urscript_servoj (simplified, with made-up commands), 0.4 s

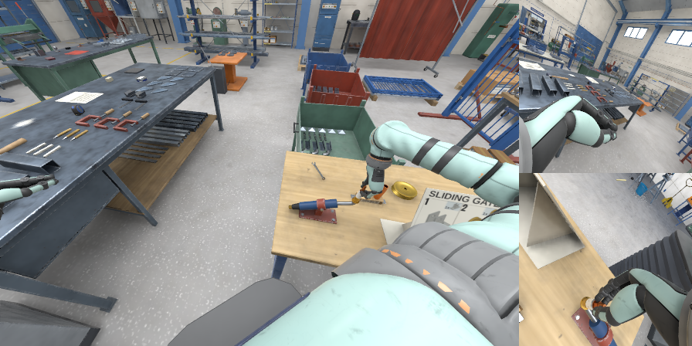R joints -31 80 23 107 132 -120 -102, 220 -538 207, 31 -20 -93, -78 50 -37, 7, tips 12 28 104, 20 46 105, 6 49 106. L joints 18 54 -4 117 61 -49 106, 521 258 380, 47 -83 -31, -87 -50 0, 0, tips 12 -34 104, 20 -40 105, 5 -41 105. Torso joints 406. Base. Head -29 46. Camera 66 -37 679, 61 -33 -72, -48 -88 1
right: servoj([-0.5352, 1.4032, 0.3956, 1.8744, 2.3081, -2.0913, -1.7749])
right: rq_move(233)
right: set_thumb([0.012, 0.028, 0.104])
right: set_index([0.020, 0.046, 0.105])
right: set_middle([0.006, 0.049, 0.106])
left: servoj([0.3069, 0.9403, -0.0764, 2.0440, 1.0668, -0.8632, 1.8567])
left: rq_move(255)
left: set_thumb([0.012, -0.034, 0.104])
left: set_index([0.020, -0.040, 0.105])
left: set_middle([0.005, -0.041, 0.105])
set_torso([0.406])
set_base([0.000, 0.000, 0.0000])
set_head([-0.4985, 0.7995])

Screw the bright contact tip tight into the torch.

right: servoj([-0.6211, 1.4145, 0.4505, 1.8247, 2.2758, -1.7840, -1.1546])
right: rq_move(255)
right: set_thumb([0.014, 0.039, 0.101])
right: set_index([0.019, 0.041, 0.104])
right: set_middle([0.005, 0.040, 0.103])
left: servoj([0.3056, 0.9375, -0.0773, 2.0461, 1.0626, -0.8641, 1.8577])
left: set_thumb([0.012, -0.038, 0.103])
left: set_middle([0.005, -0.040, 0.105])
set_torso([0.407])
set_base([0.000, 0.000, -0.0001])
set_head([-0.4995, 0.7970])
